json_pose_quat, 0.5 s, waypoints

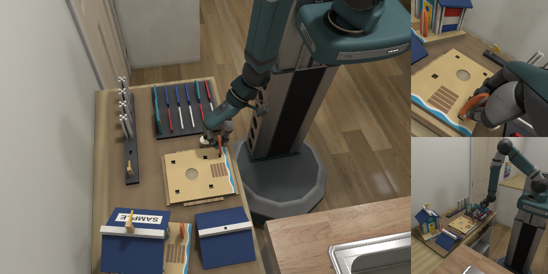R 245 -402 951, 27 3 -96, 1 -100 -3, 3, tips 15 36 124, 21 55 125, 4 54 126. Base. Camera 733 -542 1741, -54 11 -83, 19 98 1
{"arm": {"position": [0.245, -0.402, 0.951], "rotation": [0.015, -0.991, -0.004, -0.135], "gripper": 0.003, "thumb": [0.015, 0.036, 0.124], "index": [0.021, 0.055, 0.125], "middle": [0.004, 0.054, 0.126]}, "base": [0.000, 0.000, 0.000]}

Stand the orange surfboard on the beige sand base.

{"arm": {"position": [0.248, -0.403, 0.945], "rotation": [0.001, -0.992, -0.032, -0.121], "gripper": 0.000, "thumb": [0.015, 0.040, 0.123], "index": [0.021, 0.054, 0.125], "middle": [0.004, 0.052, 0.125]}}
